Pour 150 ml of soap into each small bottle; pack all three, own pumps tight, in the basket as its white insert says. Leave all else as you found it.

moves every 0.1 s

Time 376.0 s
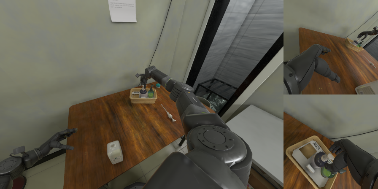C539 R509625438501600502465498594048t515515624i521579625m504578625r487579622l472581609e556576346 L405641316585542531535500406096t515512623i521397625m504394626r488393622l473397603e402613207 E458538

R500463498e504484503
R500464499e502483503
R500469499
R499476498
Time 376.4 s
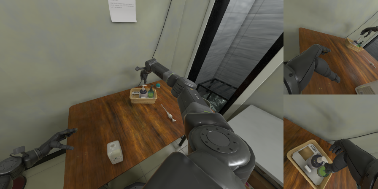C539 R509614438501600503465498594048t515515624i521579625m504578625r487579622l472581609e557570347 L405641316585542532535500406096t515512623i521397625m504394626r488393622l473397603e402613207 E458538

R500484498
R501491499
hold
hold
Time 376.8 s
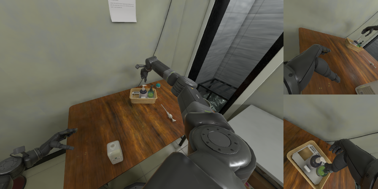C539 R510610438501600502465498594048t515515624i521579625m504578625r487579622l472581609e557569347 L405641317585542531535500406096t515512623i521397625m504394626r488393622l473397603e402613207 E458538

R499499498
hold
B501495500
B503484500
